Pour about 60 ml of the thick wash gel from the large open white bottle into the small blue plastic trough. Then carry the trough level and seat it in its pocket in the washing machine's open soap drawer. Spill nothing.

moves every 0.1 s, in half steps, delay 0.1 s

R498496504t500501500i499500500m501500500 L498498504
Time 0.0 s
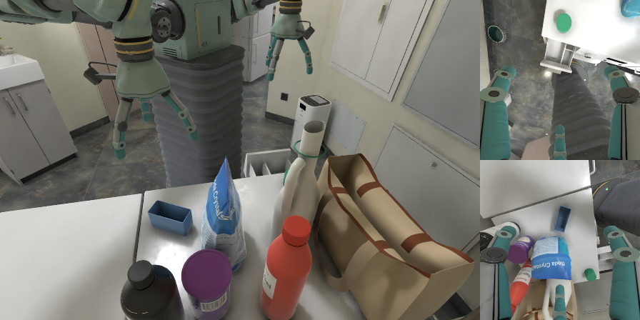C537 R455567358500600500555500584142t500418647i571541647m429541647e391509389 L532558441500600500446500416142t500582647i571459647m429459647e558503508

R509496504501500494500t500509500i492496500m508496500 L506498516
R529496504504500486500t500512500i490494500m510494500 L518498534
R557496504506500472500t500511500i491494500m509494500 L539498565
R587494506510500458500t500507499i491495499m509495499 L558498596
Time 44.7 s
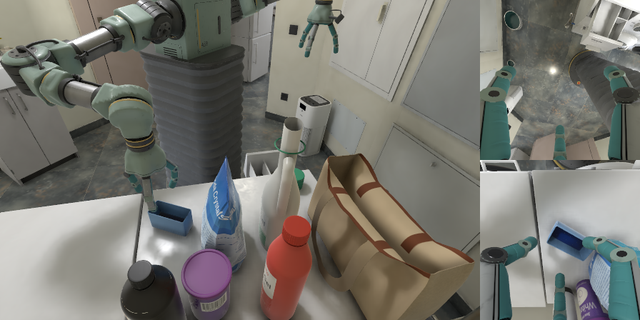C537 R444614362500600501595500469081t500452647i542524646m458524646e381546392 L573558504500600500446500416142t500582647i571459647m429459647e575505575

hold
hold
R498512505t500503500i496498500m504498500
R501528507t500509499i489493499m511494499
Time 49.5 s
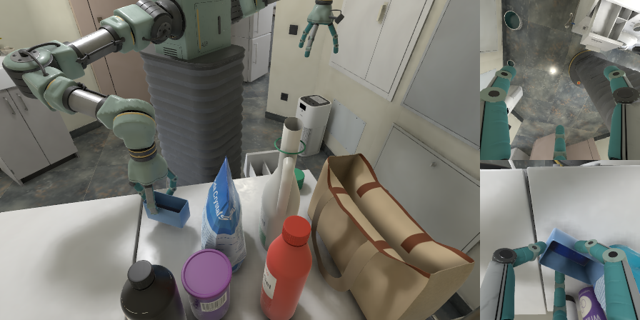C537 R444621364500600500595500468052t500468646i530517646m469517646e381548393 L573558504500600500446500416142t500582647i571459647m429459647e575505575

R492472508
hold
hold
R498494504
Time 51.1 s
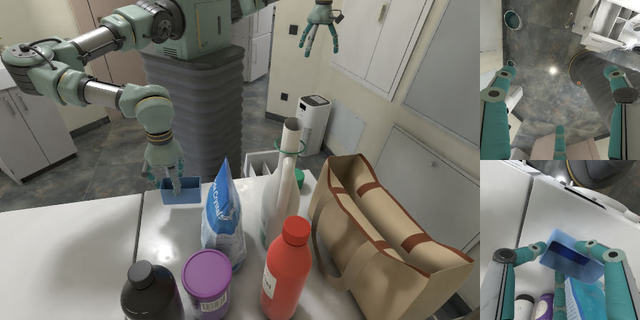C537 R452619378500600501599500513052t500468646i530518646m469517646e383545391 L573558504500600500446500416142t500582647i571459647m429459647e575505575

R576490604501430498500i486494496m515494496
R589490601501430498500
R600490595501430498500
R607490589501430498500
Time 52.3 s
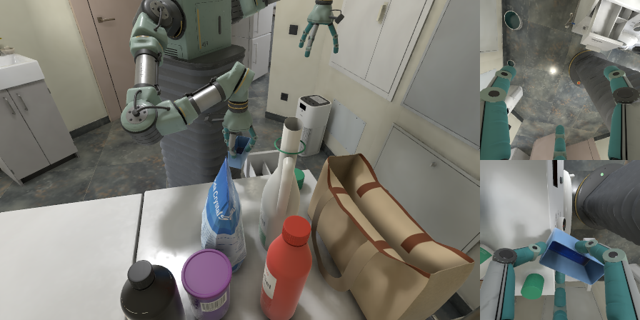C537 R500618419499600501527499596052t500468646i530518646m469518646e436578390 L573558504500600500446500416142t500582647i571459647m429459647e575505575

R601508569501436498500e620504536
R592514563501442498500
R575526549501454498500
R554540535501466498500
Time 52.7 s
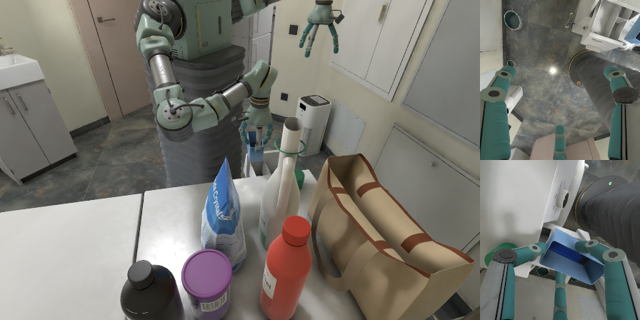C537 R518620431499600501489499599052t500468646i530518646m470518646e459580397 L573558504500600500446500416142t500582647i571459647m429459647e575505575

R531550518501480498500
R515552507
R503546499498496499500
R498534499
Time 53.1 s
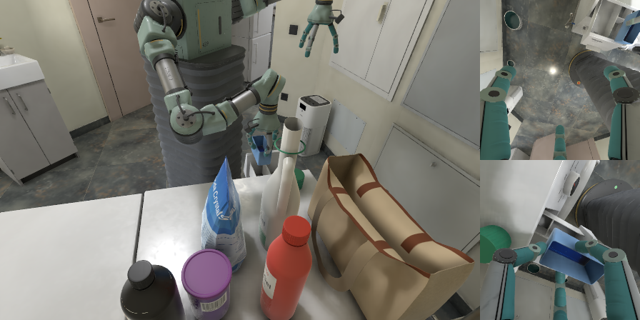C537 R522629433499600501480499598052t500468646i530518646m470518646e461587404 L573558505500600500446500416142t500582647i571459647m429459647e575505575

R498520499
hold
hold
hold
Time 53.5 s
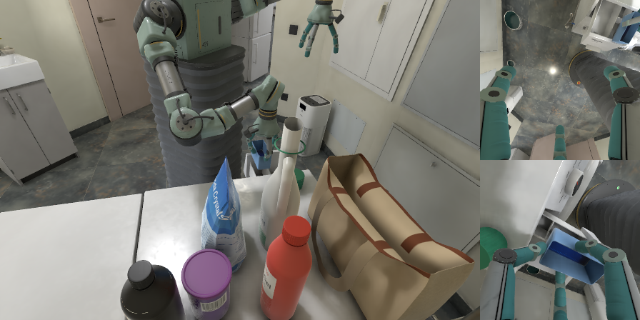C537 R523632433499600500480499598052t500468646i530518646m470518646e460590405 L573558505500600500446500416142t500582647i571459647m429459647e575505575

hold
hold
hold
R496498498t500507498i485495496
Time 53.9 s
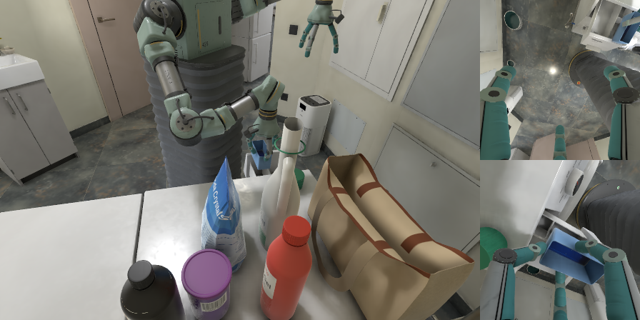C537 R523632433499600500480500598052t500468646i530518646m470518646e460590405 L573558504500600500446500416142t500582647i571459647m429459647e575505575

R497498497
hold
hold
hold
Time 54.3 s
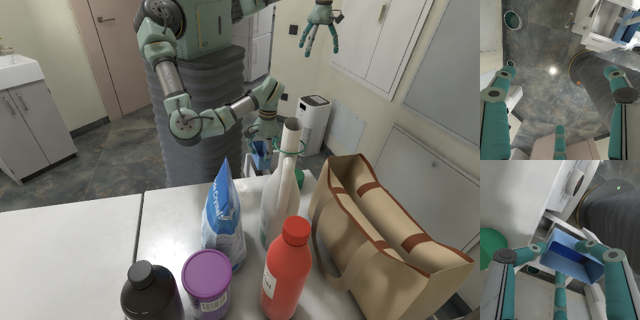C537 R522632432499600500480500598053t500468646i530518646m469518646e460590405 L573558504500600500446500416142t500582647i571459647m429459647e575505575

hold
R497506501
R497516501502500501500e496522518
R499528502e492530527
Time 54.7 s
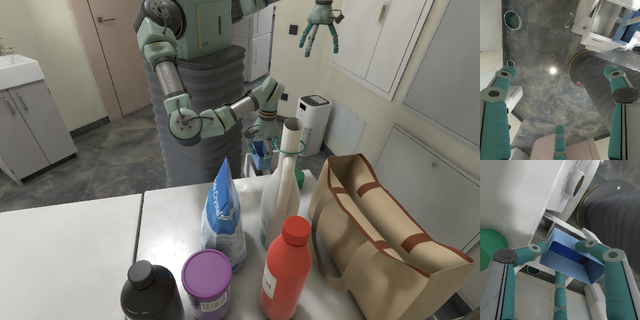C537 R522632432499600500480500598053t500468646i530518646m469518646e460590405 L573558504500600500446500416142t500582647i571459647m429459647e575505575

R499534502
R499534502
R497530501
R497520501
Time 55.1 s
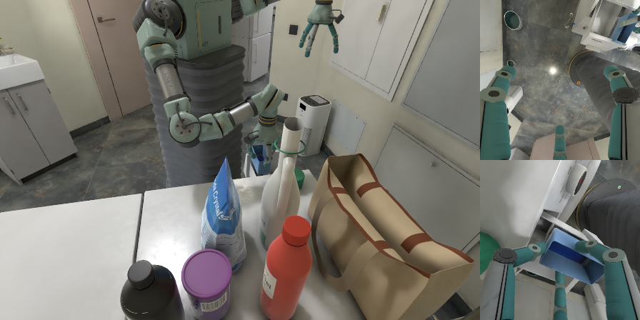C537 R523639432499600501480499598053t500468646i530518646m469518646e458595410 L573558504500600500446500416142t500582647i571459647m429459647e575505575

hold
hold
hold
hold
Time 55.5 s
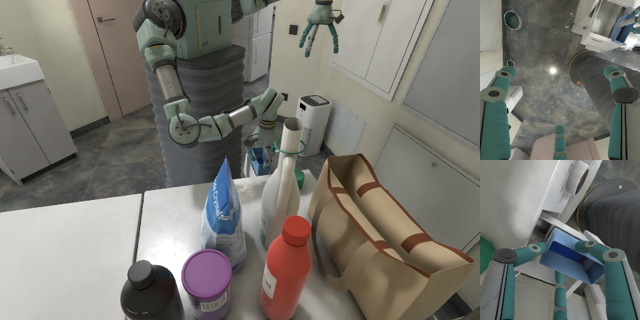C537 R523640432499600501480499598053t500468646i530518646m469518646e458596411 L573558504500600500446500416142t500582647i571459647m429459647e575505575

R497498501
R499500502
R499502502501500498500
R499504502
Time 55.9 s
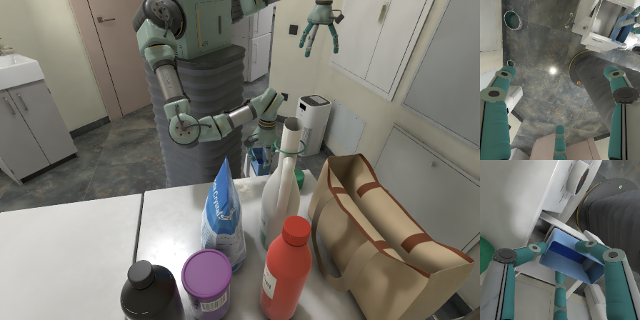C537 R523641433499600501480499598053t500468646i530518646m469518646e458597411 L573558504500600500446500416142t500582647i571459647m429459647e575505575

R497508501
R497510501
R497512501
R498512499
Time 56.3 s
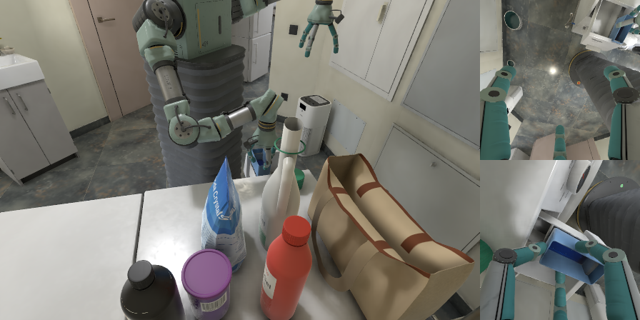C537 R523643433499600502480498598053t500468646i530518646m469518646e457598412 L573558504500600500446500416142t500582647i571459647m429459647e575505575

R498512499
R498512499
R497512501
R497512501
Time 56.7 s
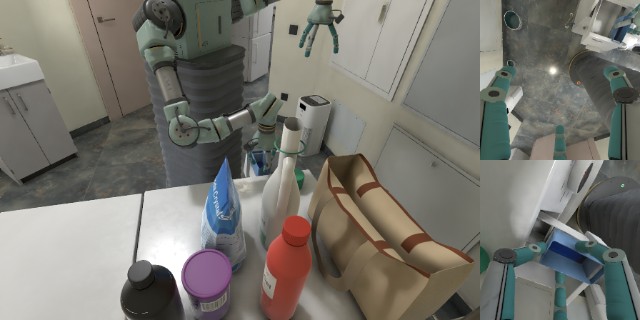C537 R523645432499600501480499598053t500468646i530518646m469518646e456599413 L573558505500600500446500416142t500582647i571459647m429459647e575505575

R497512501
R497512501
R497512501e502514516
R497512501
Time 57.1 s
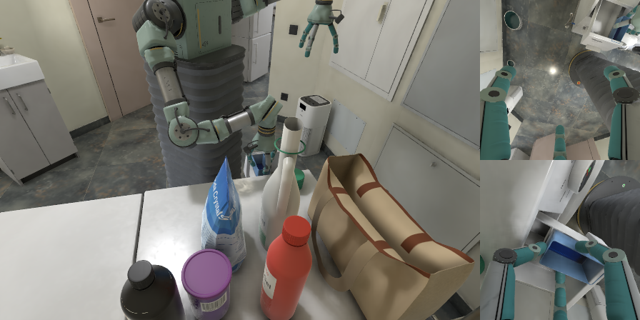C537 R523647433499600501480498598053t500468646i530518646m469518646e456601415 L573558504500600500446500416142t500582647i571459647m429459647e575505575

R498514499t500506498i484495495m517494494
R498512499
R497512501
R497512501m516495495
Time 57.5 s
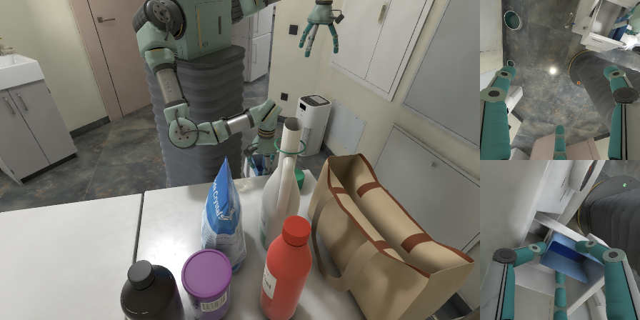C537 R523650433499600502480498598052t500468646i530518646m470518646e455603417 L573558505500600500446500416142t500582647i571459647m429459647e575505575

R497512501
R498512499
R498512499
R497514501
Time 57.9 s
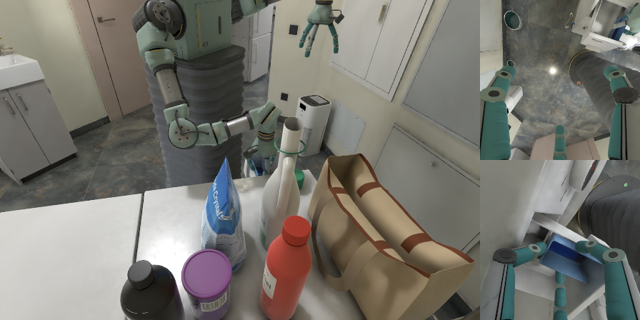C537 R523652433500600501480499598052t500468646i530518646m470519646e455604418 L573558505500600500446500416142t500582647i571459647m429459647e575505575

R498494499
hold
hold
hold
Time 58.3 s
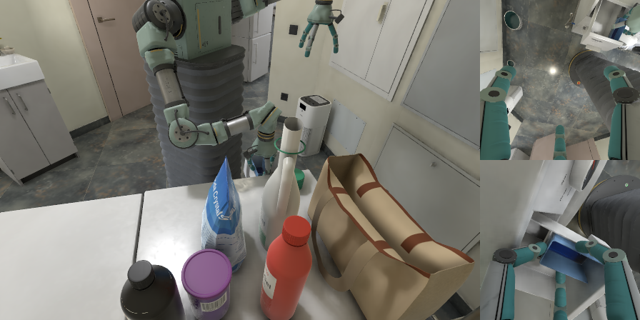C537 R523652433500600501480499598052t500468646i530518646m470519646e455604418 L573558505500600500446500416142t500582647i571459647m429459647e575505575

hold
hold
R497498501t500503499i490497497m510497497
R497498501t500501500i498499500m502499500
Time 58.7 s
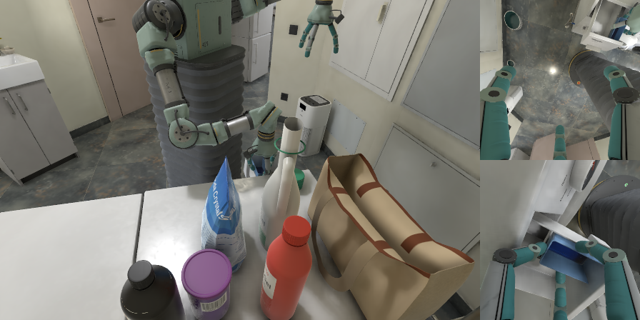C537 R523652433499600501480499598053t500468646i530518646m470519646e455603418 L573558505500600500446500416142t500582647i571459647m429459647e575505575

Rt500499500i501501500m499501500
Rt500497500i502501500m498501500
Rt500496500i502501500m498501500
Rt500497500
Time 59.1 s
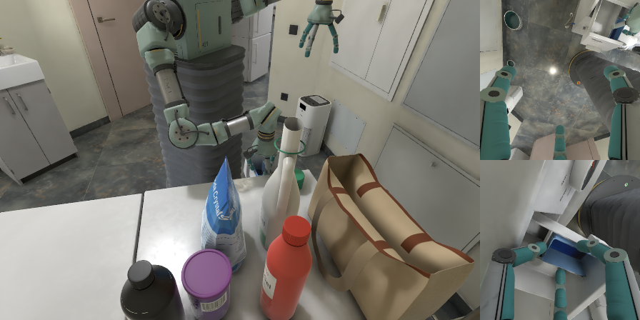C537 R523652433500600501480499598057t500467646i533520646m467520646e455604418 L573558505500600500446500416142t500582647i571459647m429459647e575505575

Rt500497500m500501500
Rm500500499
Rm501500500
Rt500497501m500499500
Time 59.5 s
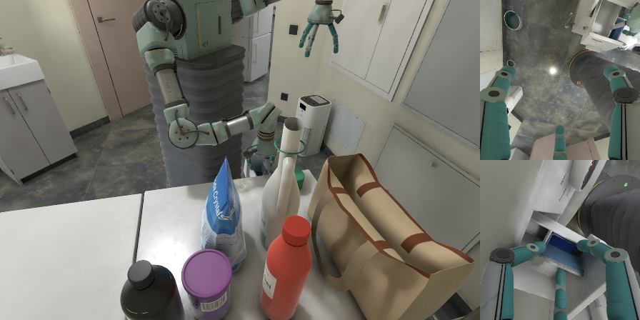C537 R523652433499600501480499598058t500466645i533520647m467520646e455604418 L573558505500600500446500416142t500582647i571459647m429459647e575505575

hold
hold
R499494497t500497500
R497484497m500501500
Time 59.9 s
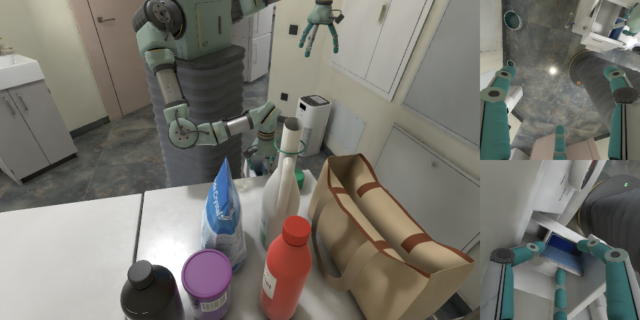C537 R523652433500600501480499598059t500465646i533520647m467520646e455604418 L573558505500600500446500416142t500582647i571459647m429459647e575505575

R496472498
R498460499
R497450503t500499500
R498436505m499500500
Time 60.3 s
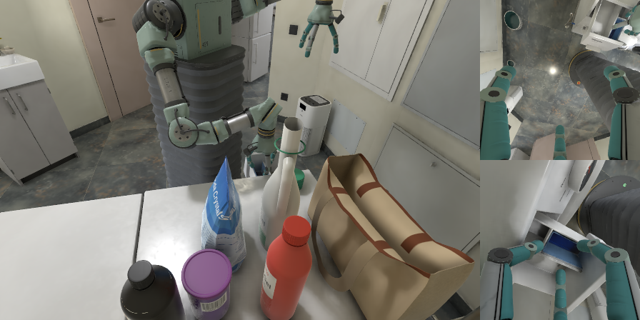C537 R523647433500600501480499598061t500462646i533520647m467520646e456601415 L573558504500600500446500416142t500582647i571459647m429459647e575505575

R496424509
R497410512t500499501e532444453
R495402511e535432450
R494400513m499499500e538426449
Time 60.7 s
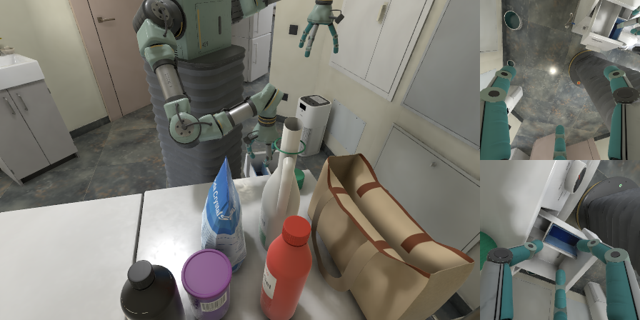C537 R523636434500600501480499598062t500461646i533520647m467520646e458595410 L573558505500600500446500416142t500582647i571459647m429459647e575505575

R492406512e536426455
R494424513
R494444508
R496466505
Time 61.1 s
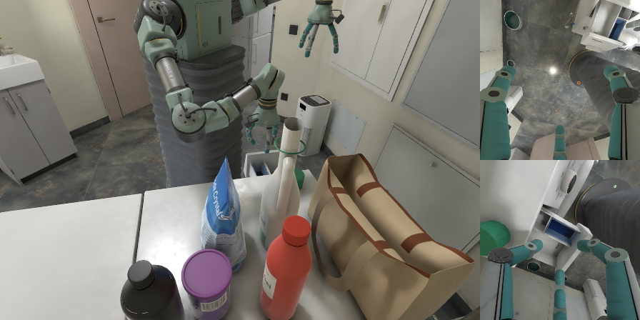C537 R522622436500600501480499598062t500461647i533520647m466519646e463584402 L573558504500600500446500416142t500582647i571459647m429459647e575505575

hold
hold
hold
hold
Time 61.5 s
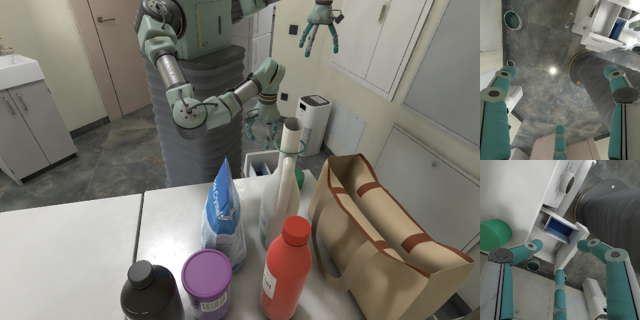C537 R522619436499600501480498598062t500461647i533520647m466519646e465580400 L573558504500600500446500416142t500582647i571459647m429459647e575505575

hold
hold
hold
hold
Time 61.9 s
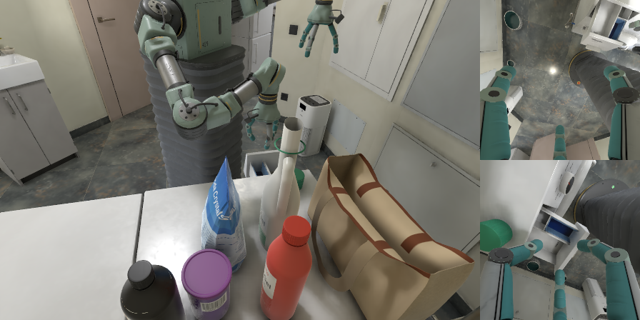C537 R522619436499600501480498598062t500461647i533520647m466519646e465580400 L573558505500600500446500416142t500582647i571459647m429459647e575505575

hold
hold
hold
hold
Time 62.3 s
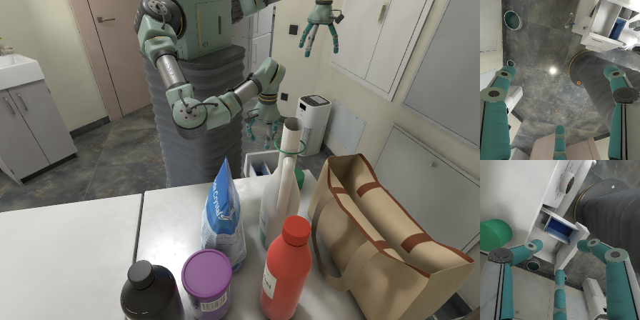C537 R522619436499600501480498598062t500461647i533520647m466519646e465580400 L573558504500600500446500416142t500582647i571459647m429459647e575505575

hold
hold
hold
hold
